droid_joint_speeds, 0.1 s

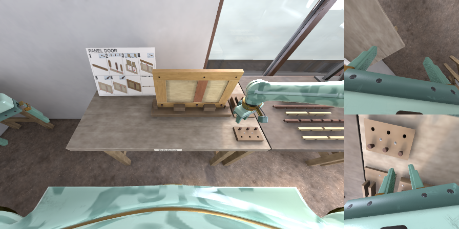R joints 96 54 -122 99 98 -78 48, 450 -363 98, 2 -18 -98, -40 90 -18, 32. L joints 109 102 -101 119 127 -115 100, 302 496 263, 1 0 -100, -71 70 -1, 108. Torso joints 385. Base. Head 0 55. Camera 122 0 611, 57 0 -82, 0 -100 0

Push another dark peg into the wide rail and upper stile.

[-0.05, -0.29, -0.04, -0.57, 0.86, -0.52, -0.46, 0.71, 0.00, 0.00, 0.00, 0.01, 0.00, 0.00, 0.01, 0.02, 0.000, 0.000, 0.000, 0.00, 0.00, 0.00]
